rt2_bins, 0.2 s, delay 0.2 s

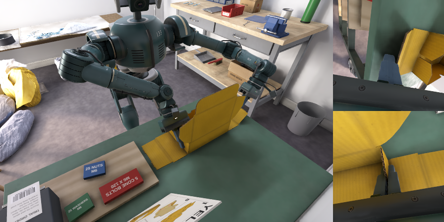R 558 -102 23, 68 0 -73, 0 -100 0, 2. L 529 236 21, 1 -55 -83, 0 -83 55, 0. Base. Camera 890 -380 580, -63 39 -67, 54 84 -1

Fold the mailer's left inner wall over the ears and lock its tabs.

0 128 128 128 128 128 128 254 128 118 130 112 128 128 220 128 128 128
